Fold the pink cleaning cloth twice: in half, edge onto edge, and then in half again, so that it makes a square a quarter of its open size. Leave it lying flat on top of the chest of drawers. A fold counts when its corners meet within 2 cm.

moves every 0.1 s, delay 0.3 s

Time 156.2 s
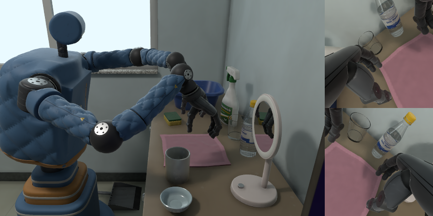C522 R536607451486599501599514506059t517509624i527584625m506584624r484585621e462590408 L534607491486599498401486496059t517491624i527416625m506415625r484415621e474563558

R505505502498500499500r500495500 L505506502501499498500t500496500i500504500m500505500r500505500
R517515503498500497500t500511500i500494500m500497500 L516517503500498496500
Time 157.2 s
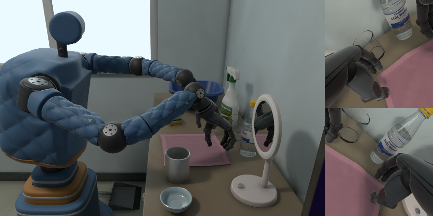C522 R554625453495600499600506506043t517518624i526577625m506579624r484581621e465596417 L552625492498600494400497494046t517484624i526422625m506421625r484420621e473575551

R501514501 L500514503
hold
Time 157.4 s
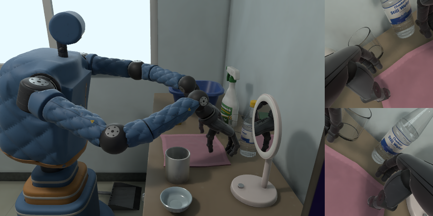C522 R557631453495600499600505506049t517514624i527580625m506580624r484581621e465598419 L555631492499600493400498494049t517486624i527421625m506420625r484420621e471579548

R499504500499500500500 L497505502
L498505502t499501500
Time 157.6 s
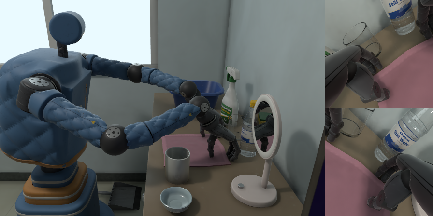C522 R557634453496600499600504506050t517513624i526579624m506580624r484581621e465599418 L555634493499600493400499494050t517486624i527420625m506420624r484420621e471580547

Ri500502500
Rt500502499i500501500r500499500 Lt499500500i500501500r500501500
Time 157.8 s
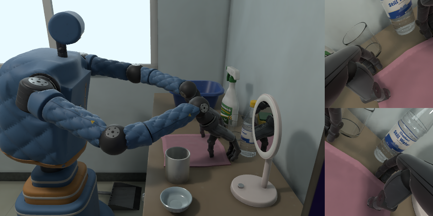C522 R557634453497600499600503506050t517513624i526578624m506580624r484581621e465599419 L555634493499600493400499494049t517486624i527420625m506420624r484420621e471580546

Rt500506499i500496500m500495500r500495500 L498504502t499495500i500505500m500505500r500505500
R498503499t500506500 L498503502
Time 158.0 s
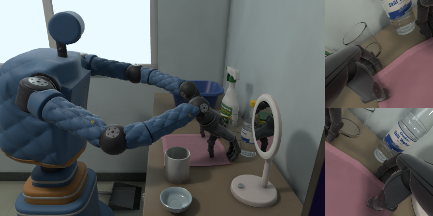C522 R558634453497600498600503506050t517512624i526578624m506580624r484581621e465599419 L555634493499600493400499494050t517486624i527420625m506420624r484420621e471580546

R498502499r500495500 L497502502i499505500r500505500
Rt500504500i500496500m500495500r500495500 L498501502t500495500i499506500m500505500r500505500
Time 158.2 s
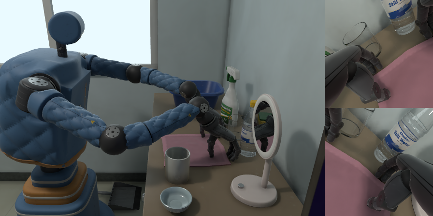C522 R558634453497600498600503506048t517514623i526578624m506579624r485579621e465599419 L555634493499600493400499494049t517486624i526422625m506420624r485421621e471580546

Rt500504500i500496500m500495500r500495500 Lt500495500i499506500m500505500r500505500
R497502500t500504500i500496500r500495500 L498501502i499506500r500505500
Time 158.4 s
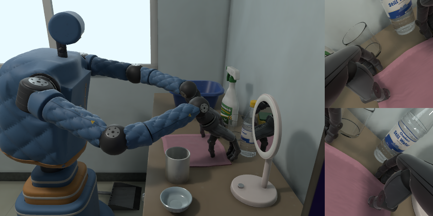C522 R558634453497600499600503506043t517516623i526577624m506575624r485576621e465599419 L555634493499600493400498494044t517485624i526425625m506424624r485425621e471580546

Rt500504500i500496500m500495500r500494500 L498500502t500495500i499506500m500505500r500505500
Rt500505500i500496500m500495500r500494500 Lt500494500i499506500r500505500
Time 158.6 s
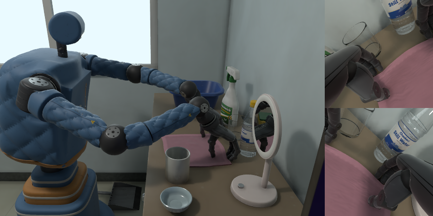C522 R558634453497600498600503506040t517517623i526576624m506572624r485573621e465599419 L555634493499600493400498494040t517484624i526429625m506427624r485428621e471580546

Ri500496500r501494500 Lt500494500i499506500m500504501r500505500
Rt500505500i500496500m500495500r501494500 L498501502t500493499i499506499m500505500r500505500
